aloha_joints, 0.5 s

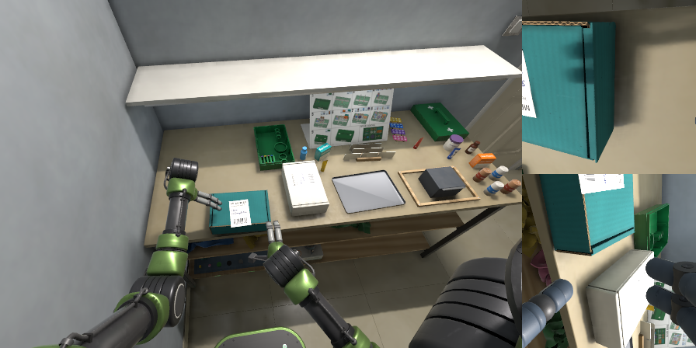R joints -33 -22 122 -11 -84 35, 440 -95 944, 86 -3 -50, 50 -2 86, 54, tips 0 -36 145, 12 35 147, -12 35 147. L joints -7 20 80 -22 -97 -94, 595 150 908, -1 -32 -95, 14 94 -31, 126, tips 0 75 145, 12 -74 147, -12 -74 146. Torso joints 716. Base. Head -8 52. Camera 108 -11 1714, 61 -9 -79, -14 -99 0
[-0.131, 0.352, 1.400, -0.381, -1.699, -1.633, 1.00, 0.000, 0.075, 0.145, 0.012, -0.074, 0.147, -0.012, -0.074, 0.146, -0.582, -0.382, 2.127, -0.200, -1.459, 0.615, 0.43, 0.000, -0.036, 0.145, 0.012, 0.035, 0.147, -0.012, 0.035, 0.147, 0.716, 0.000, 0.000, 0.000, -0.139, 0.911]

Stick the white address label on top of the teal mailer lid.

[-0.130, 0.432, 1.108, -0.387, -1.533, -1.580, 1.00, 0.000, 0.076, 0.145, 0.012, -0.074, 0.147, -0.012, -0.074, 0.146, -0.744, -0.321, 1.901, -0.339, -1.231, 0.801, 0.29, 0.000, -0.027, 0.145, 0.012, 0.026, 0.147, -0.012, 0.026, 0.147, 0.716, 0.000, 0.000, 0.000, -0.139, 0.911]
